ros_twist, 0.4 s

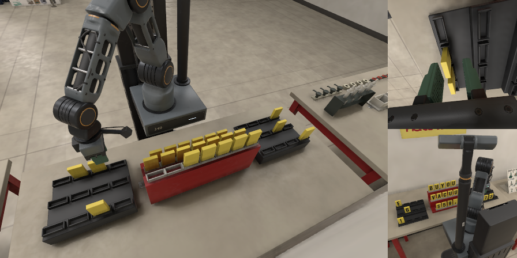R 319 -275 128, 1 0 -100, 100 -4 1, 32. Base. Camera 730 -173 658, -57 32 -76, 42 91 6

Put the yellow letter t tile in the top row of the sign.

twist: {linear: {x: -0.042, y: -0.067, z: -0.048}, angular: {x: 0.00, y: 0.00, z: 0.00}}
gripper: {position: 0.032}
cmd_vel: {linear: {x: 0.000, y: 0.000}, angular: {z: 0.000}}
